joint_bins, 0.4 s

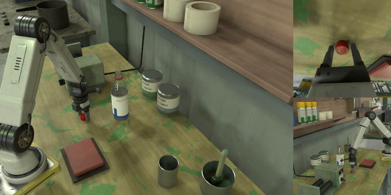R joints -24 35 120 0 26 24, 455 154 19, 0 0 -100, 0 -100 0, 45. Camera -42 -631 799, 61 51 -61, 64 -77 1

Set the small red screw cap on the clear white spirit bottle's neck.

128 124 129 128 131 128 88
